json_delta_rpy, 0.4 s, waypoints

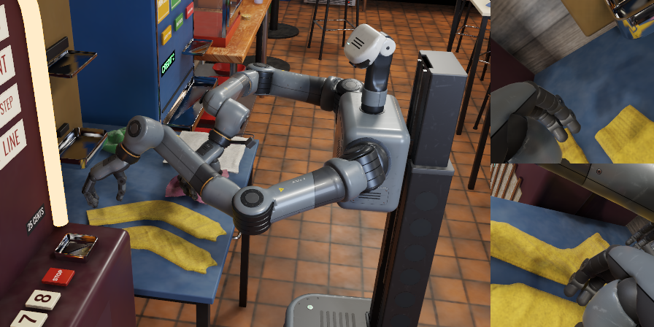R 490 139 862, 1 0 -100, 77 64 0, 44, tips 17 16 123, 26 76 124, 6 77 124, -15 78 121. L 737 199 857, 0 2 -100, -96 -27 -1, 44, tips 17 -16 123, 26 -76 124, 6 -77 124, -15 -78 121. Base. Camera 279 1497 1705, 6 -87 -48, -100 -9 3

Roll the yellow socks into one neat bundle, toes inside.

{"right": {"position": {"x": -18.5, "y": 25.4, "z": -37.4}, "rotation": {"roll": -0.1, "pitch": 0.0, "yaw": 13.3}, "grip": 0.47, "thumb": {"thumb_x": 0.0, "thumb_y": 0.1, "thumb_z": -0.1}, "index": {"index_x": 0.0, "index_y": 1.5, "index_z": -0.1}, "middle": {"middle_x": 0.0, "middle_y": 0.6, "middle_z": 0.1}, "ring": {"ring_x": -0.3, "ring_y": 0.0, "ring_z": 0.0}}, "left": {"position": {"x": 36.1, "y": -26.3, "z": -36.1}, "rotation": {"roll": -0.1, "pitch": -0.3, "yaw": 6.4}, "thumb": {"thumb_x": 0.0, "thumb_y": -0.2, "thumb_z": -0.1}, "index": {"index_x": 0.0, "index_y": -1.5, "index_z": -0.1}, "middle": {"middle_x": 0.0, "middle_y": -0.6, "middle_z": 0.1}, "ring": {"ring_x": -0.3, "ring_y": 0.3, "ring_z": 0.0}}}
